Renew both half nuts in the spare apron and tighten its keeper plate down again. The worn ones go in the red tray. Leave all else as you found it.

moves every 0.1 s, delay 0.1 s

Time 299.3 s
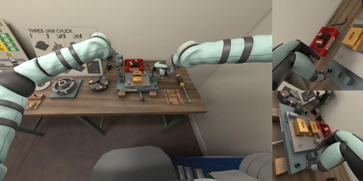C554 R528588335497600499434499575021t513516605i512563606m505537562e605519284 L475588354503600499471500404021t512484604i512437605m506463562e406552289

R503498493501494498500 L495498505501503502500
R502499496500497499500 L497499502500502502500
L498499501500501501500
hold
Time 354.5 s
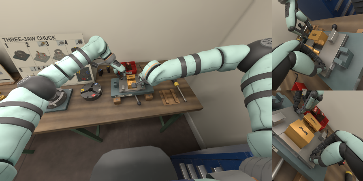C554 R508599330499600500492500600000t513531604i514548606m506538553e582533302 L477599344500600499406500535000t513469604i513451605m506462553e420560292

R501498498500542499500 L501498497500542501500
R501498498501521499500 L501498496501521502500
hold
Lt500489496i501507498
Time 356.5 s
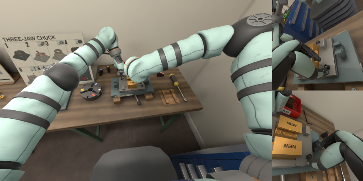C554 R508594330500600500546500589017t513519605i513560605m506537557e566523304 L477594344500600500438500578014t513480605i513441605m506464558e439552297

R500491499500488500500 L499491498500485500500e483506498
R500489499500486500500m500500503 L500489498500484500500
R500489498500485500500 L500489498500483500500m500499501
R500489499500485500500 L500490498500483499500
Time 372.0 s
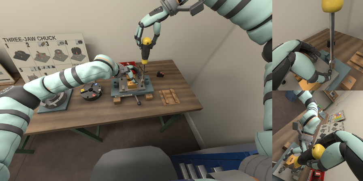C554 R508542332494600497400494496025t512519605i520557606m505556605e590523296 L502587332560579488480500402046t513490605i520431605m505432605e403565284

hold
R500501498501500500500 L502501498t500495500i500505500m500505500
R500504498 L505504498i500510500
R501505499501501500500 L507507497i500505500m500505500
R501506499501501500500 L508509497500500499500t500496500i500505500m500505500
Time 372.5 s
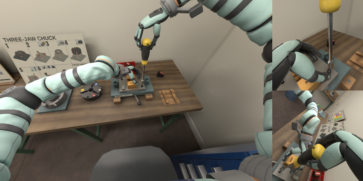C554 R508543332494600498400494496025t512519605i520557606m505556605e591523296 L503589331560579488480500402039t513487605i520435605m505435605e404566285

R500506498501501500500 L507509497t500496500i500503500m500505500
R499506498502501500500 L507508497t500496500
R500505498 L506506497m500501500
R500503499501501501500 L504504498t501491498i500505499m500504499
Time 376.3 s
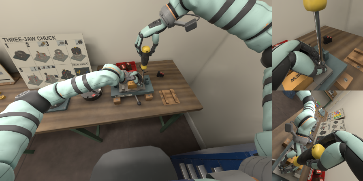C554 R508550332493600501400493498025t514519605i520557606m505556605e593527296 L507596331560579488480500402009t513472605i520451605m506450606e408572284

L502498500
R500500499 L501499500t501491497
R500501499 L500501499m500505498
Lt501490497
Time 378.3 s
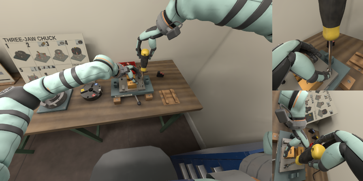C554 R508552331501600500420501560021t509521604i524556606m504554605e595518292 L502587331560579488480500402042t512488604i520433605m505433605e403566284

R499499499500555500500 L499499500
R500499499501555499500
R500498498501551499500
R500498498501532499500t512538481i494475490
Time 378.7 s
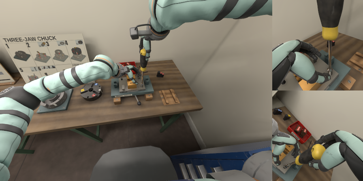C554 R508552331500600499490501599021t509521604i522556606m504554605e585502288 L502587332560579488480500402045t512490604i520432605m505431605e403566284

hold
hold
hold
Rt512538481i493474489
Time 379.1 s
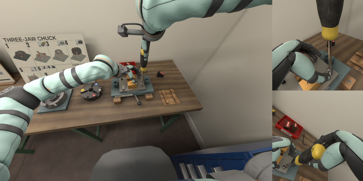C554 R508552331500600500508500600021t510521604i523557606m504554605e578496287 L502587332560579488480500402045t512490604i520432605m505431605e403566284

hold
R499498498499501500500
R499499498t512539480i493473488
R499499498
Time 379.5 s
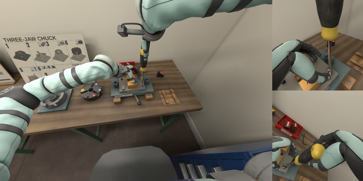C554 R508552331500600500509500600021t511521604i524556606m504553605e578496287 L502587332560579488480500402045t512490604i520432605m505431605e403566284

hold
Rt509539480i496473489
hold
hold
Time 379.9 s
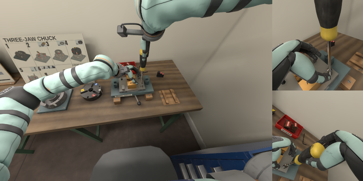C554 R508552331501600500509500600021t517521605i521558606m503551605e577496287 L502587332560579488480500402045t512490604i520432605m505431605e403566284

R499499498500497500500t502521493i496485495m501495497
R500499498500493500500t499500500i496500500m499501501
R501499499500492500500t499499500i497501500m499502501
R500499499499492500500t499498500i498501500m499503501
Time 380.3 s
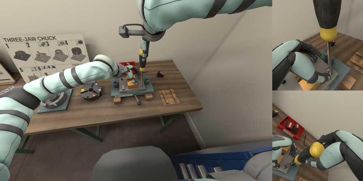C554 R508552330501600500502500600023t518519605i522560606m504551605e579497288 L502587332560579488480500402045t512490604i520432605m505431605e403566284

R500499499499492500500t500499500i499502500m500504500
R500499499500490500500t500498500i499502500m500504500
R500499499500481500500t498494499i499507499m500512500
R500499499500471500500t497490500i499510499m501519500
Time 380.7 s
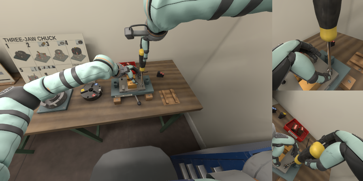C554 R508553330501600500486500599028t517517605i520562606m503554605e583500288 L502587332560579488480500402045t512490604i520432605m505431605e403566284

R501499499500467500500t496492500i500508499m502517500
R501498499500469501500t497496500i500503500m502508500
R501498499500481501500i500499500m501500500
hold
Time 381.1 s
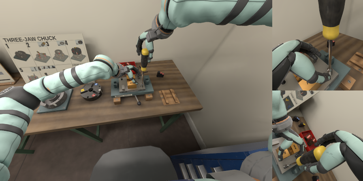C554 R508552331500600500444500583049t514509605i520571605m505571605e592509289 L502587332560579488480500402045t512490604i520432605m505431605e403566284

hold
hold
hold
hold
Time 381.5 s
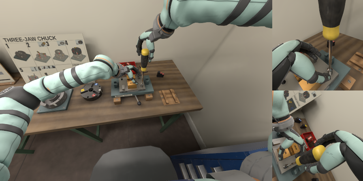C554 R508552331500600500442500581047t513510604i520569605m505569605e593510289 L502587332560579488480500402045t512490604i520432605m505431605e403566284

hold
hold
hold
Rt500501500
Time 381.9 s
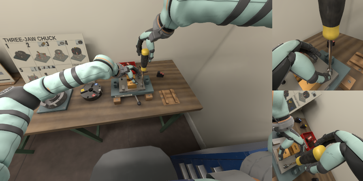C554 R508552331500600500442500582047t513510604i520569605m505569605e593510289 L502587332560579488480500402045t512490604i520432605m505431605e403566284

Rt500505500i500495500m500495500
hold
Rt499505500i500495500
Rt499504500i500495500m500495500
Rt500504500i500495500m500495500
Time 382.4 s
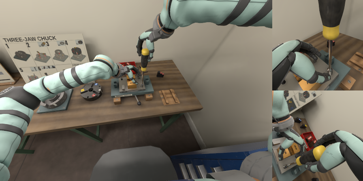C554 R508552331500600500442500582038t513514604i520565605m505565605e593510289 L502587332560579488480500402045t512490604i520432605m505431605e403566284

Rt500504500i500495500
Rt500504500i500495500m501495500
Rt500499500i500497500m501495500
Rt500501500i500499500m501500500
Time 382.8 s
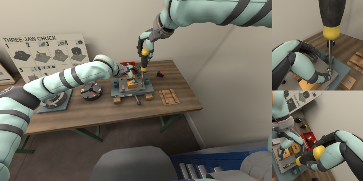C554 R508552330500600500442500582030t513517605i520560606m505560605e593510289 L502587332560579488480500402045t512490604i520432605m505431605e403566284

Rt501516496i499493498m499495498
Rt503530490i499487496m499489495
hold
Ri498485496m500487495
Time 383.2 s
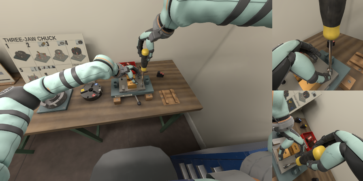C554 R508553331500600500442500582027t513519604i520559605m505559605e593510289 L502587332560579488480500402045t512490604i520432605m505431605e403566284

Rt502526491
Rt502527491m500486495
Rt503528490i498484495
Rt503529489
Rm500485494
Rt503530488i497484495
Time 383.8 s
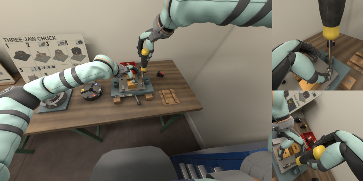C554 R508553330500600500442500582026t513520604i521558605m505558605e593510289 L502587332560579488480500402045t512490604i520432605m505431605e403566284

Rt503531488
Ri497483494m499484493
Rt503532487
Rt504533486
Ri496483494m499483493
R500498499500501500500t504534485i496482494
R500498499500509500500t504535485
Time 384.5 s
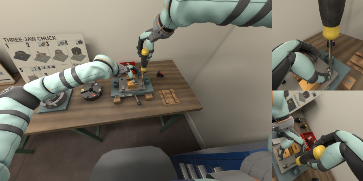C554 R508553330500600500442500582025t513520604i521557605m505558605e593510289 L502587332560579488480500402045t512490604i520432605m505431605e403566284

R500498499500516500500t504535484i497481493m500482492
R500498498500519499500
R500498499500519499500
R500498499500519500500
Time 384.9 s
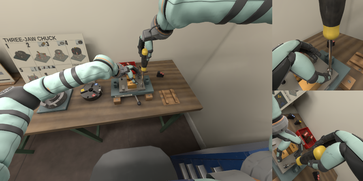C554 R508553330500600500460500592025t510520604i521557605m505559605e590506289 L502587332560579488480500402045t512490604i520432605m505431605e403566284

R501498499500520500500t510536484
R501498499500520500500e482485498
R501498499500518500500
R501498499501510499500
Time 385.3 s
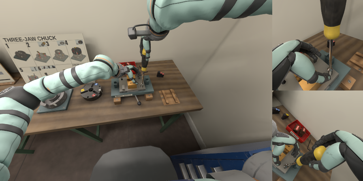C554 R508552330500600499488501599025t508520604i521556605m505559605e584500288 L502587332560579488480500402045t512490604i520432605m505431605e403565284

Rt512536484m499481492
R501498498500501500500
Rt513536483
R501498499500503500500
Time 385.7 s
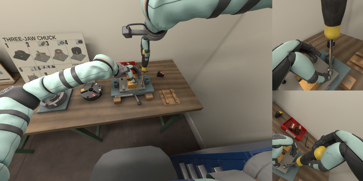C554 R508552330501600500496500600025t509520604i521556605m504559605e581498288 L502587331560579488480500402045t512490604i520432605m505431605e403565284

R501498499500510500500
R501498499500517500500
R501498499500519500500
R501498499500518500500
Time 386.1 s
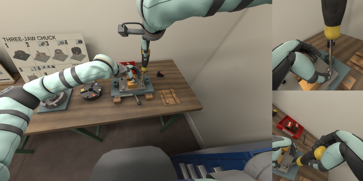C554 R508552330500600500510500600024t510521604i521556605m504559605e577495287 L502587331560579488480500402045t512490604i520432605m505431605e403565284

R502498498500511500500
hold
Rt513536483i496482493m500480491
hold
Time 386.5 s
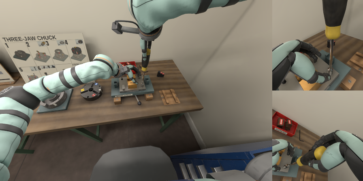C554 R508552330500600500525500597024t510521604i521556605m504559605e573492286 L502587331561579488480500402045t512490604i520432605m505431605e403565284

R501498498500503500500
R501498498500510500500
R501498498500517500500
R501498499500520500500
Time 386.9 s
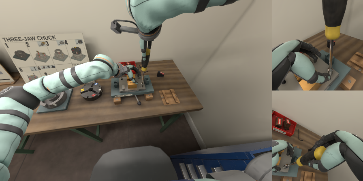C554 R508552330500600500531500595024t510521604i520556605m505559605e571491286 L502587331560579488480500402045t512490604i520432605m505431605e403565284

R501498498500518499500
R502498498500511499500t514536482
R502498498500505500500
hold
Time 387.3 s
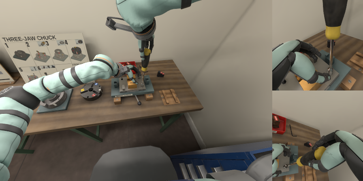C554 R508552330501600500552500586024t510521604i520556605m505559605e564488284 L502587331561579488480500402045t512490604i520432605m505431605e404565284

hold
R502498498500506500500
R502498498500512500500
R501498497500514500500t515536482
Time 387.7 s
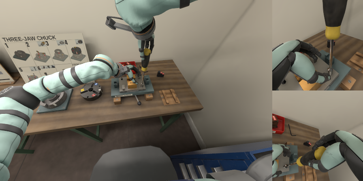C554 R508552330501600500555500583024t510521604i520556605m505559605e562487283 L502587331560579488480500402045t512490604i520432605m505431605e403565284

R502498497500513500500
R502498498500509500500
hold
hold
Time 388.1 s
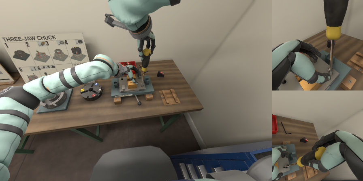C554 R508552330501600500568500574023t510521604i520555605m505559605e557486282 L502587331561579488480500402045t512490604i520432605m505431605e404565284

R502498498500500500500t516536482i497483494
hold
hold
hold
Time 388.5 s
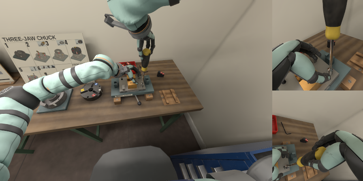C554 R508552331501600500567500574023t510521604i520555605m505559605e557486282 L502587331561579488480500402045t512490604i520432605m505431605e403565284

R502498497500496500500t513532486i497485495m499482493
R503498497500489500500t507514496i499494498m500492497
R503498497500487501500t499500500i501500500m500501500
R502498497500488501500t499499500i500501500
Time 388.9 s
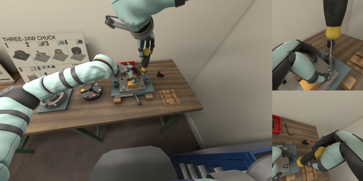C554 R508552330501600500558499581025t511520604i520556605m505559605e560486283 L502587331561579488480500402045t512490604i520432605m505431605e403565284

R501498498499489500500t499499500i500501500m500502500
R501498499499492500500t500499500i499502500m500502500
R500499499500501500500t500496500i500504500m500504500
R500499499500509500500t502489500i499511500m500509500
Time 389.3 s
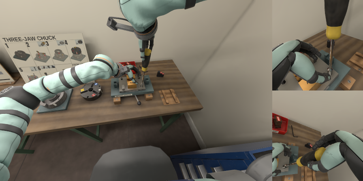C554 R508552330500600500547500588029t510518604i520558605m505562605e565488284 L502587331560579488480500402045t512490604i520432605m505431605e403565284

R499498499500508500500t502491500i500510500m500509500
Rt502494500m500505500
R501499498i500503500m500501500
Rt501500500m500499500
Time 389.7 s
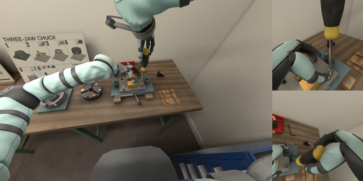C554 R508552330500600500554500584047t512509604i520568605m505570605e563487284 L502587332560579488480500402045t512490604i520432605m505431605e403565284

hold
hold
hold
Rt500504500i500497500m500497500
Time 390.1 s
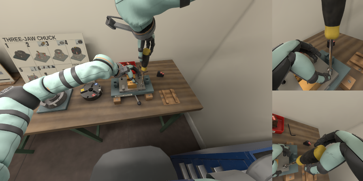C554 R508552330500600499554500584047t513509604i520569605m505569605e562487283 L502587332560579488480500402045t512490604i520432605m505431605e403565284

Rt500506500i500495500m500495500
Rm500495500
Rt500504500i500495500m500495500
Rt500504500i500495500m500495500
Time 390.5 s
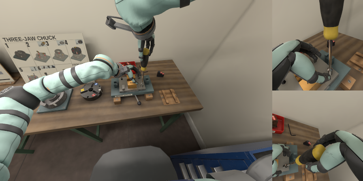C554 R508552330500600499554500584038t513514604i520564605m505565605e562487283 L502587332560579488480500402045t512490604i520432605m505431605e403565284

Ri500495500m500495500
Rt500504500i500495500m500495500
Ri500495500m500495500
Rt500499500i500499500m500495500
Rt500504499i500498499m500498499
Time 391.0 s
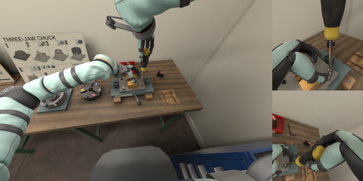C554 R508552330500600499554500584029t513517604i520559606m505559606e562487283 L502587332560579488480500402045t512490604i520432605m505431605e403565284

Rt501513498i499495499m500496498
Rt502522495i499491498m500493497
R500498499t502522494i499490497m500491496
R500494499t501522494i499488497m499489496 L499496499
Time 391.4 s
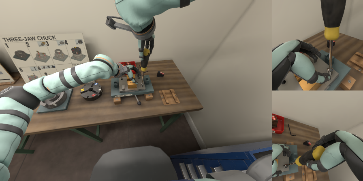C554 R508552330500600499554500584027t513519604i520558605m505558605e562487283 L502587331560579488480500402045t512490604i520432605m505431605e403565284

R501490499i498487497m499488496 L497494499
R501486499i498488497 L494491500
R500482499 L492488501
R500479498 L492487500
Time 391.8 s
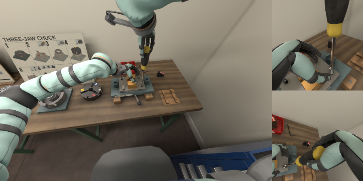C554 R508549330500600499554500584026t513519604i520557606m505557605e563486282 L500585332560579488480500402045t512490604i520432605m505431605e402564284

R500478498 L492487500
R500485498 L495492500
R501494499
L501498499
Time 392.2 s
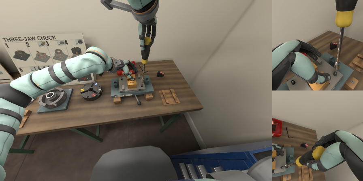C554 R508541330500600500554500584026t513519605i520557605m505557605e563484280 L497581333560579488480500402045t512490604i520432605m505431605e399561283

hold
hold
hold
hold
L501498498
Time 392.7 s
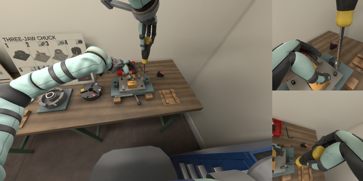C554 R508541330500600499554500584026t513519605i520557605m505557605e563484280 L497580332560579488480500402045t512490604i520432605m505431605e400561283

hold
hold
R499498500500496500500 L498499500
R497498500500491500500 L495498501
R494498502500484500500 L493498502
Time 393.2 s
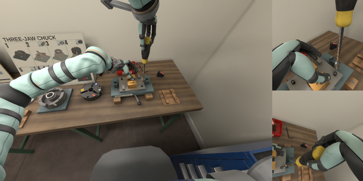C554 R508541331501600499552500585026t513519605i520557605m505557605e563484280 L497580332560579488480500402045t512490604i520432605m505431605e399561283

R491498503500478500500 L492498503
R489499504500473500500 L490498504
R487499505500468501500 L487498505
R486498505500466501500 L484498506
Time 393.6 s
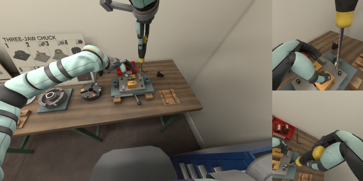C554 R504541332501600499522500597026t513519605i520557605m505557605e569489284 L493580334560579488480500402045t512490604i520432605m505431605e397560282

R486498505501466501500 L483498506
R486499505501466501500 L481497507
R486499505500466500500 L480497508
R486499506500467500500 L480498508
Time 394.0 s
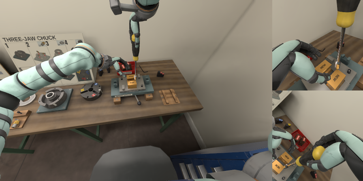C554 R497541335501600500471500596026t513519605i520557605m505557605e576500291 L485580338560579488480500402045t512490604i520432605m505431605e393559279

R486499506500467501500 L480498508
R486499505500466501500 L479497508
R487499505500466500500 L480497507
R487499505500466500500 L480498508
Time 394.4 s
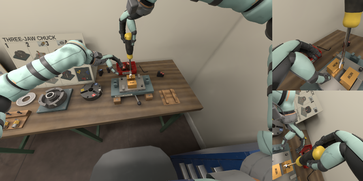C554 R491541338501600500427500568026t513519605i520557605m505557605e576511297 L475579342561579488480500402045t512490604i520432605m505431605e389558276

R486499505500466500500 L481499507
R486499505500466500500 L487504505
R486499505500467500500 L495509503
R487499505501468501500 L503510501
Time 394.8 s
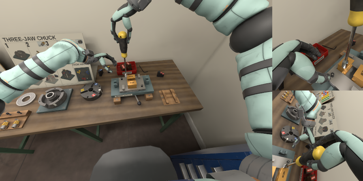C554 R485541341501600500403501523026t513519605i520557605m505557605e567520303 L468580345561579488480500402045t512490604i520432605m505431605e387559273

R488498504501470501500 L507510498
R491498502501477500500 L508508497
R494498501501484500500e468505499 L507506497
R497498500500490500500e475506498 L506504497
